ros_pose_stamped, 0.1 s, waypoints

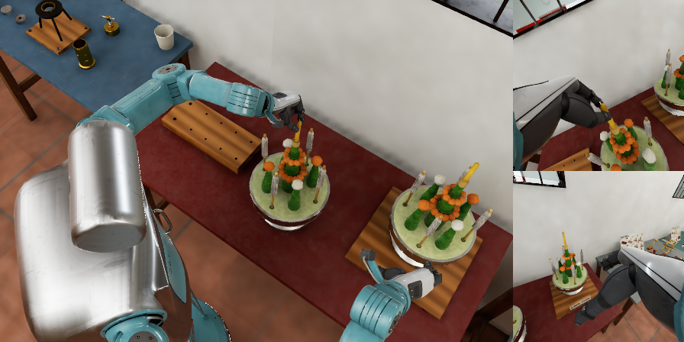R 573 -236 552, 17 55 -82, 96 -29 0, 96, tips 15 -12 123, 21 106 124, 4 106 125. L 529 227 475, 28 -22 -94, -81 -58 -10, 0, tips 21 -37 125, 21 -59 127, 5 -40 64. Camera 165 -466 1533, 18 48 -86, 94 -33 1
right_pose: {position: {x: 0.5735, y: -0.2358, z: 0.5516}, orientation: {x: -0.765, y: -0.568, z: -0.243, w: 0.182}}
right_gripper: {position: 0.0960}
right_thumb: {thumb_x: 0.0151, thumb_y: -0.0120, thumb_z: 0.1231}
right_index: {index_x: 0.0212, index_y: 0.1056, index_z: 0.1243}
right_middle: {middle_x: 0.0040, middle_y: 0.1063, middle_z: 0.1253}
left_pose: {position: {x: 0.5291, y: 0.2267, z: 0.4748}, orientation: {x: 0.872, y: -0.455, z: 0.176, w: 0.036}}
left_gripper: {position: 0.0000}
left_thumb: {thumb_x: 0.0213, thumb_y: -0.0373, thumb_z: 0.1246}
left_index: {index_x: 0.0211, index_y: -0.0588, index_z: 0.1270}
left_middle: {middle_x: 0.0052, middle_y: -0.0399, middle_z: 0.0644}

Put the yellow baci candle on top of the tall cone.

right_pose: {position: {x: 0.5731, y: -0.2360, z: 0.5520}, orientation: {x: -0.765, y: -0.568, z: -0.243, w: 0.183}}
right_thumb: {thumb_x: 0.0150, thumb_y: -0.0120, thumb_z: 0.1231}
left_pose: {position: {x: 0.5291, y: 0.2271, z: 0.4697}, orientation: {x: 0.872, y: -0.455, z: 0.176, w: 0.035}}
left_gripper: {position: 0.0006}
left_thumb: {thumb_x: 0.0227, thumb_y: -0.0480, thumb_z: 0.1211}
left_index: {index_x: 0.0204, index_y: -0.0486, index_z: 0.1238}
left_middle: {middle_x: 0.0052, middle_y: -0.0399, middle_z: 0.0643}
